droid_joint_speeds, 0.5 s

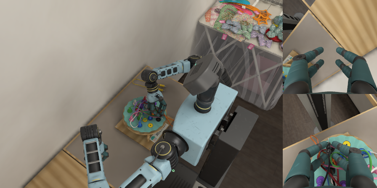R joints 51 39 -64 117 -85 99 -171, 290 -72 171, -47 22 -86, 43 90 0, 9, tips 19 -13 131, 19 12 131, -19 14 131, -19 -13 131. L joints 76 88 -74 128 -89 92 87, 363 338 230, 0 0 -100, 68 73 0, 30, tips 18 23 131, 19 -23 131, -19 -23 131, -19 23 131. Torso joints 754. Base. Camera -99 628 1360, 36 -50 -79, -81 -59 0

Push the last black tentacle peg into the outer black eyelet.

[0.00, 0.01, 0.01, 0.01, 0.01, 0.00, 0.00, 1.00, 0.000, 0.014, 0.000, 0.000, -0.016, 0.000, 0.000, -0.017, 0.000, 0.000, 0.013, 0.000, 0.00, 0.00, 0.00, 0.00, 0.00, 0.00, 0.00, 0.73, 0.000, 0.000, 0.000, 0.000, 0.000, 0.000, 0.000, 0.000, 0.000, 0.000, 0.000, 0.000, 0.000, 0.000, 0.000, 0.000]
